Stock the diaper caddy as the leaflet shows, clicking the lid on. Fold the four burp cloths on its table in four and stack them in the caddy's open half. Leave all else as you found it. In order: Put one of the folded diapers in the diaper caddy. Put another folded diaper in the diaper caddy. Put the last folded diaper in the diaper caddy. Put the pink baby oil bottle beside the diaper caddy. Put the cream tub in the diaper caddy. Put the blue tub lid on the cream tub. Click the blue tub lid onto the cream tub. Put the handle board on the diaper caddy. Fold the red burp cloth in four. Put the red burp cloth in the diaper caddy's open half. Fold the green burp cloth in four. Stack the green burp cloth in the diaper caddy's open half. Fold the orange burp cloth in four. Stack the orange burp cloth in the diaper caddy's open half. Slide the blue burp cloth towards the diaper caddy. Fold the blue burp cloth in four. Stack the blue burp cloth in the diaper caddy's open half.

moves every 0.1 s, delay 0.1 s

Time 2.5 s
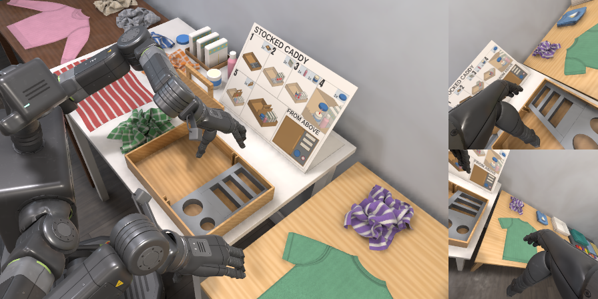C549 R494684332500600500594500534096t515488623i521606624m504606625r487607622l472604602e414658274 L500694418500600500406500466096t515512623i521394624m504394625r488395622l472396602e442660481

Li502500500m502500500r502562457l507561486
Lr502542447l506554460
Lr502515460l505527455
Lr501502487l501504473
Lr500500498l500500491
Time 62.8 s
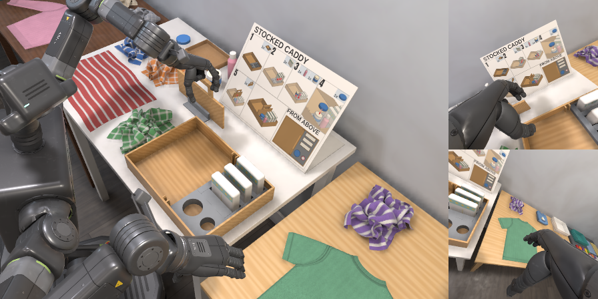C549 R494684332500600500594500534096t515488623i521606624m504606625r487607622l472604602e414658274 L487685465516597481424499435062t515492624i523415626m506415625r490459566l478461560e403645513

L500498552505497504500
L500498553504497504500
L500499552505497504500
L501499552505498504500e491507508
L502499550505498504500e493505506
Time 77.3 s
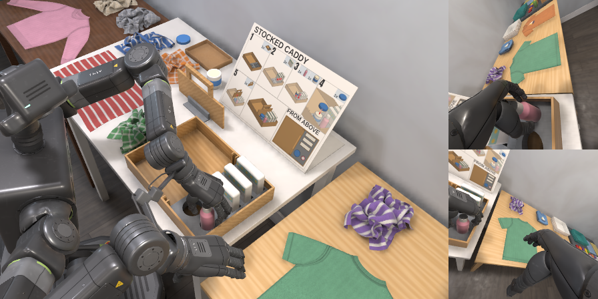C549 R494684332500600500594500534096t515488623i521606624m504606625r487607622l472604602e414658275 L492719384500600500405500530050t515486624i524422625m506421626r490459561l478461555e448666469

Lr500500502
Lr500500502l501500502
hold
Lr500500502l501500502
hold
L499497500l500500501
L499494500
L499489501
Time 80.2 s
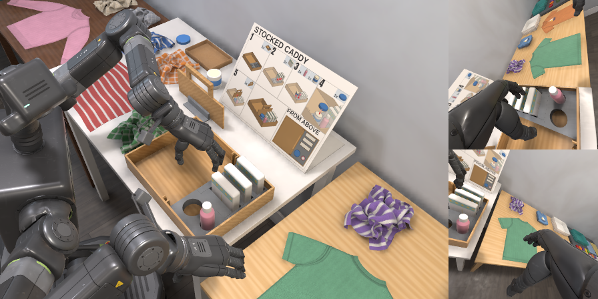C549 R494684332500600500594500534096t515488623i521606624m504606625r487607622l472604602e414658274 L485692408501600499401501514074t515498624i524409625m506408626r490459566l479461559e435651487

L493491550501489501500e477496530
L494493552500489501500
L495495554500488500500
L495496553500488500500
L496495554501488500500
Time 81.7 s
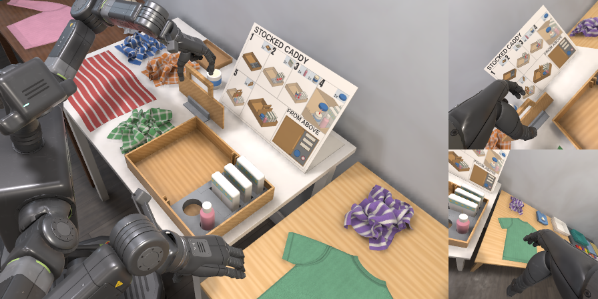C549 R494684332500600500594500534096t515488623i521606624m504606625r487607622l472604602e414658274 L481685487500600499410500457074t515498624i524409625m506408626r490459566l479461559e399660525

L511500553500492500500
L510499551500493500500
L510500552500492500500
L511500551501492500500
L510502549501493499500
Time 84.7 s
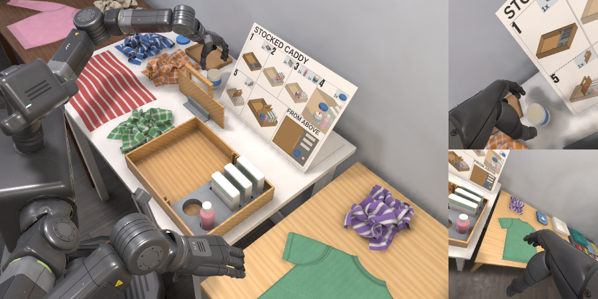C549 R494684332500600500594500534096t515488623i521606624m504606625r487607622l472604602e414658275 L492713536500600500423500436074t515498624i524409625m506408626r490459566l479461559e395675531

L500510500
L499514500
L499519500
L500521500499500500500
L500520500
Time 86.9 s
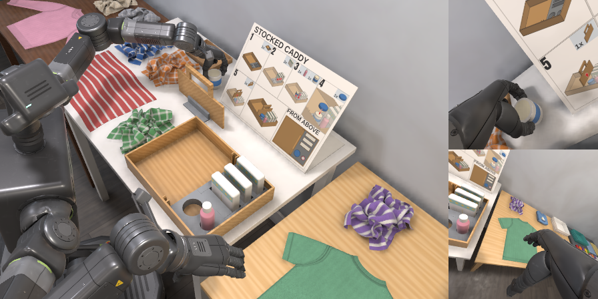C549 R494684332500600500594500534096t515488623i521606624m504606625r487607622l472604602e414658275 L493727536500600499423500436051t515488625i524422625m506421626r490459566l479461559e395681532

Lt500501500i500505500m500501500
Lt500495500i500501500m500502499r500501499
Lt500488499i500503499m500504498r500500497l500499498
Lt501483498i499505499m500507498l501500497
Lr500500497l501499497
Lt501485498i499508499m500509498r500500497l501499498
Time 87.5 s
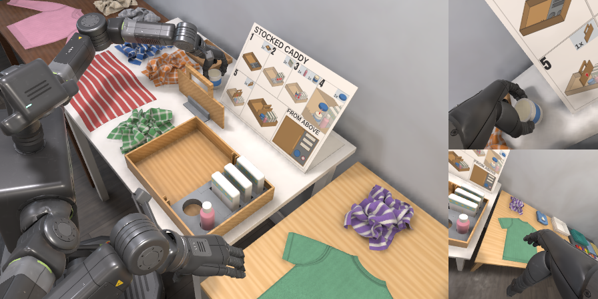C549 R494684332500600500594500534096t515488623i521606624m504606625r487607622l472604602e414658275 L493727536500600499423499436047t515486625i524424625m506423625r490459564l479461558e395681532

Lr500500497l501500498
Lr500500497l500500498
Lr500500497l500500498
hold
L499495500r500499497l500499498
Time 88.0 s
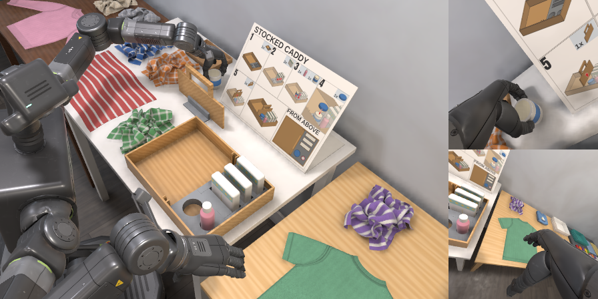C549 R494684332500600500594500534096t515488623i521606624m504606625r487607622l472604602e414658275 L493727536500600499423499436046t515485624i524425625m507424625r490460559l479460554e395681532

L499490500
L499482500
L499476500t501485498r499499499l500499498e500489498
L499469499
L499465499501500499500
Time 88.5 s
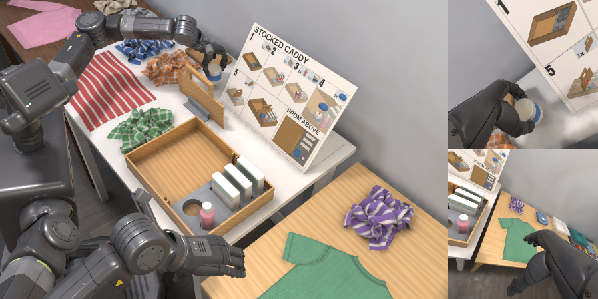C549 R494683332500600500594500534096t515488623i521606624m504606625r487607622l472604602e414658274 L493720537500600499423500436046t515485624i524425625m507424625r490458557l478459551e395679532

L499463499r500499499
L498462499
L497461497
L496458494e505482494
L495456490e504479493
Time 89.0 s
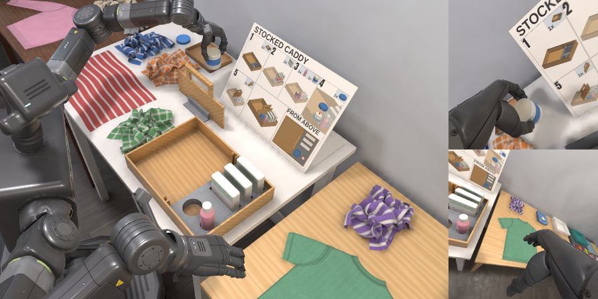C549 R494684332500600500594500534096t515488623i521606624m504606625r487607622l472604602e414658274 L492701536501600500423501436046t515485624i524425625m507424625r490457556l478458551e396673530

L494458487
L493463481
L493469475500501500500
L492478468500503500500
L491486463500504500500
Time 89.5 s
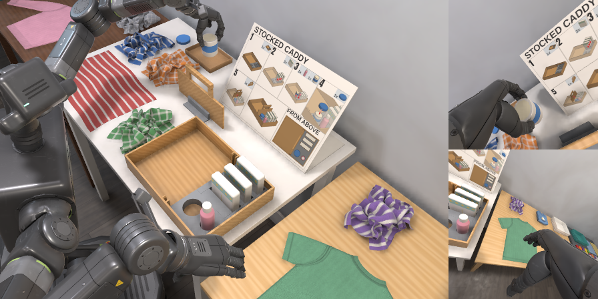C549 R494684332500600500594500534096t515488623i521606624m504606625r487607622l472604602e414658274 L489683526501600500422501437046t515485624i524425625m507424625r490457556l478458551e397664527

L490494458500504501500
L490497455500504501500e501492496
L490499454500505500500e500491496
L489499453500505500500
L489498453500505500500
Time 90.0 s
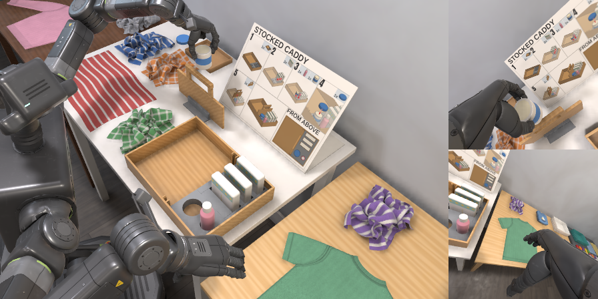C549 R494684332500600500594500534096t515488623i521606624m504606625r487607622l472604602e414658274 L485681504501600501418501443046t515485624i524425625m507424625r490457556l478458551e398660525

L490499454499505500500
L490499454499505500500
L490500454499505500500
L491501454500505501500e513487487
L493502455500505501500e514486485
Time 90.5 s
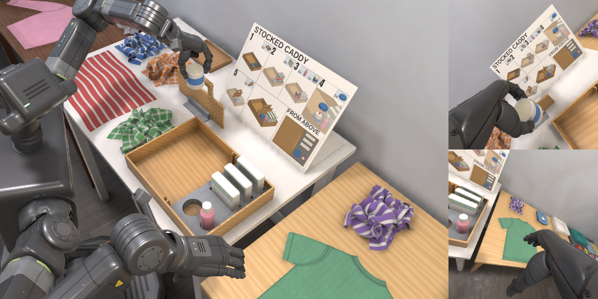C549 R494684332500600500594500534096t515488623i521606624m504606625r487607622l472604602e414658274 L480681480501600500413501450046t515485624i524425625m507424625r490457556l478458551e402656521

L494503455500505500500
L495505454499505500500
L496506454499505500500
L498507455500505500500
L498507454500505500500e522490476
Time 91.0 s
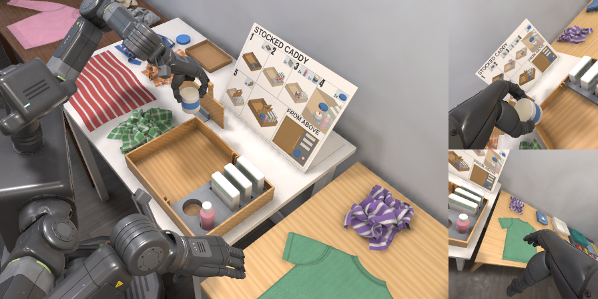C549 R494684332500600500594500534096t515488623i521606624m504606625r487607622l472604602e414658274 L478684456500600500409501458046t515485624i524425625m507424625r490457556l478458551e411651513

L497507454500505500500e520490476
L497507455500506500500e520491473
L497507454499506500500e521493471
L497507455499505500500e521494469
L497507455500505500500e520495469
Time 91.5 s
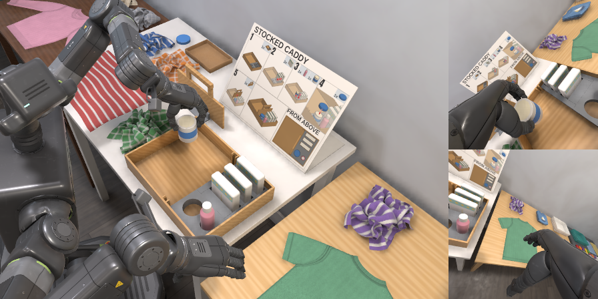C549 R494684332500600500594500534096t515488623i521606624m504606625r487607622l472604602e414658274 L477688432500600500406500467046t515485624i524425625m507424625r490457556l478458551e423646499

L498508455500505500500e520496465
L499508456499505500500e518497465
L501511458499504500500
L502514461
L504517466500502499500
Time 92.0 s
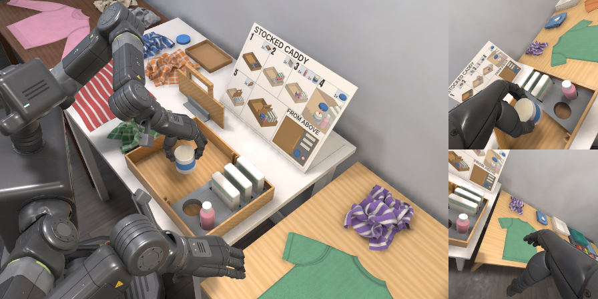C549 R494684332500600500594500534096t515488623i521606624m504606625r487607622l472604602e414658274 L477693412500600500403500474046t515485624i524425625m507424625r490457556l478458551e432645483

L505519472
L505522480
L504523486
L503524492e508509490
L501524496e507509493
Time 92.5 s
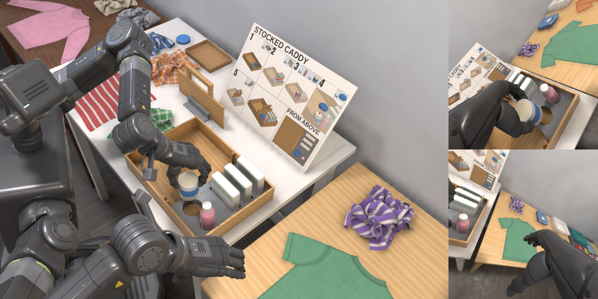C549 R494684332500600500594500534096t515488623i521606624m504606625r487607622l472604602e414658274 L480705398501600500403501476045t515485624i524426625m507424625r490457556l478458551e439649470

L500521499e505507496
L500517500
L500513500
L500508500e506511499
hold
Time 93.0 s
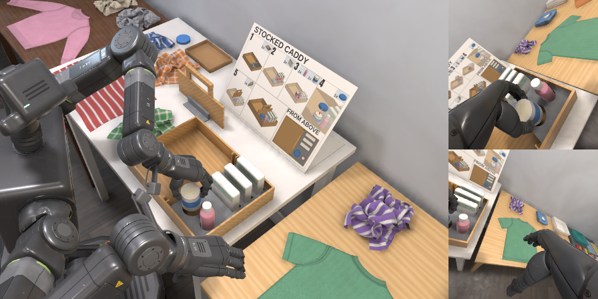C549 R494684332500600500594500534096t515488623i521606624m504606625r487607622l472604602e414658274 L481715397501600500403501476045t515485624i524426625m507424625r490457556l478458551e442653468

L499500501
hold
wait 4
L499499502
hold
hold
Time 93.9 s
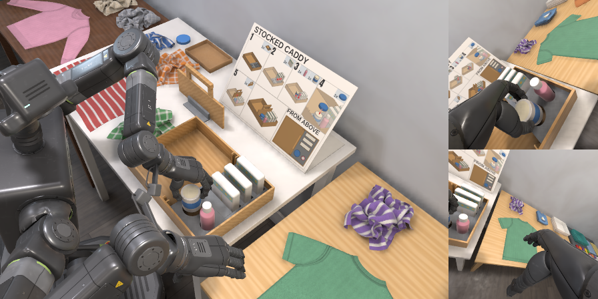C549 R494684332500600500594500534096t515488623i521606624m504606625r487607622l472604602e414658274 L481715397501600500403501476045t515485624i524426625m507424625r490457556l478458551e443655469

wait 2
L499500500
L500501500
L500503500
L500505500e504507497
L499507500e506512499
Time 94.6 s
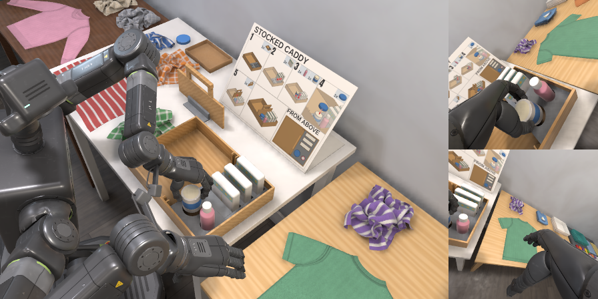C549 R494684332500600500594500534096t515488623i521606624m504606625r487607622l472604602e414658274 L481716397501600500403501476045t515485624i524426625m507424625r490457556l478458551e443655468

L499508500e507515498
L499509501e506514501
L499509501
L499510501
L499509500
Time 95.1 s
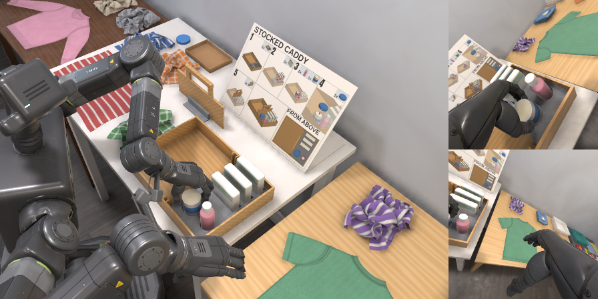C549 R494684332500600500594500534096t515488623i521606624m504606625r487607622l472604602e414658274 L481721397501600500403501476045t515485624i524426625m507424625r490457556l478458551e446662469

L499507500e505513498
L499505501e505514499
L499503501e504512501
L499500501e502506499
hold
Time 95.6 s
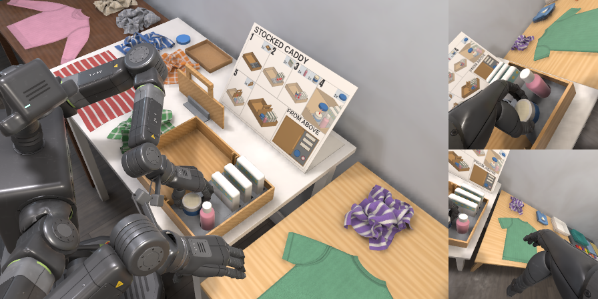C549 R494684332500600500594500534096t515488623i521606624m504606625r487607622l472604602e414658274 L481725396501600500403501476045t515485624i524426625m507424625r490457556l478458551e448667469

Lt500485498m499507499
hold
hold
L499500501t500492499i500503499m500504499
Lt501500500i501500500m501500500
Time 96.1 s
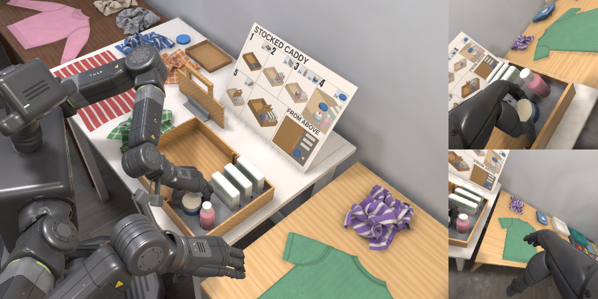C549 R494684332500600500594500534096t515488623i521606624m504606625r487607622l472604602e414658274 L481725396501600500403501476045t515485624i524426625m506424626r490457556l478458551e448667469

Lt500501500i500499500m501499500
Lt500501500i500498500m500498500
Lt500502500i499498500m500498500
Lt500502500i500497500m500497500
Lt500507500i500491500m500493500r500500503l500501503
Lt500504500r500501504
